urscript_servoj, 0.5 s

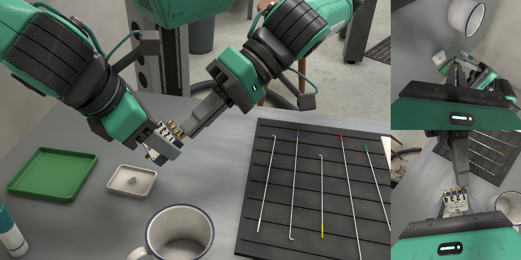R joints -38 109 28 103 -44 60 -72, 535 -397 110, 10 56 -82, 98 -17 0, 54. L joints 74 -13 -69 62 -86 56 -109, 562 -362 133, -14 -81 -57, 21 -59 78, 5. Torso joints 568. Camera 881 -590 447, -62 46 -63, 61 80 -2
servoj([-0.6701, 1.8959, 0.4844, 1.7980, -0.7704, 1.0417, -1.2543]) # right
rq_move(130) # right
servoj([1.2887, -0.2301, -1.2020, 1.0845, -1.5020, 0.9806, -1.8956]) # left
rq_move(243) # left
set_torso([0.568])

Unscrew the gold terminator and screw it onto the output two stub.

rq_move(153) # right
servoj([1.3066, -0.2220, -1.2307, 1.0880, -1.4657, 0.9573, -0.8197]) # left
rq_move(255) # left
